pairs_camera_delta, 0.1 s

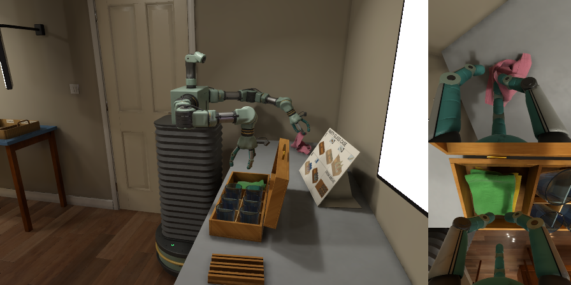R 158 107 1397, 2 96 29, -68 22 -70, 58, tips 0 -19 147, 16 10 147, -63 36 147. L 623 -67 2029, 53 84 4, -29 23 -93, 20, tips 0 5 144, 33 -19 147, -8 -8 145. Base. Camera 670, -1 -96 -29

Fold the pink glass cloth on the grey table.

R: position x=+0 y=+0 z=+0 grip=-1 index index_x=+0 index_y=+0 index_z=+0 middle middle_x=+1 middle_y=-1 middle_z=+0 | L: position x=-10 y=-27 z=-10 rotation rx=+0.0 ry=-1.8 rz=-1.0 grip=-15 thumb thumb_x=+0 thumb_y=-7 thumb_z=-4 index index_x=-1 index_y=+1 index_z=+0 middle middle_x=+10 middle_y=+9 middle_z=-6 | base forward=+0 left=+0 turn_left=+0.0
